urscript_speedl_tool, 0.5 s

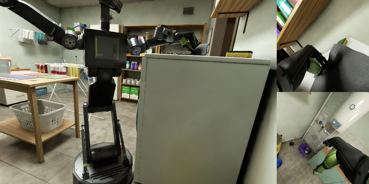R -407 -300 574, 3 97 -24, 9 -24 -97, 96, tips 15 -12 123, 21 106 124, 4 106 125, -13 107 122, -28 104 102. L 319 -81 799, 65 75 -11, -74 66 13, 4, tips 15 -28 124, 22 -48 125, 4 -46 125, -12 -47 122, -28 -49 110. Camera 1135, 1 24 97, 100 -6 0

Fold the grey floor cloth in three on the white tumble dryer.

speedl(in_tool([-0.002, 0.001, 0.001, 0.00, 0.00, 0.00]), a=5) # right
rq_move(0) # right
set_thumb([0.000, 0.000, 0.000]) # right
set_index([0.000, 0.000, 0.000]) # right
set_middle([0.000, 0.000, 0.000]) # right
set_ring([0.000, 0.000, 0.000]) # right
set_little([0.000, 0.000, 0.000]) # right
speedl(in_tool([0.002, 0.043, -0.004, 0.12, 0.00, -0.01]), a=5) # left
rq_move(255) # left
set_thumb([0.000, 0.000, 0.000]) # left
set_index([0.000, 0.000, 0.000]) # left
set_middle([0.000, 0.000, 0.000]) # left
set_ring([0.000, 0.000, 0.000]) # left
set_little([0.000, 0.000, 0.000]) # left
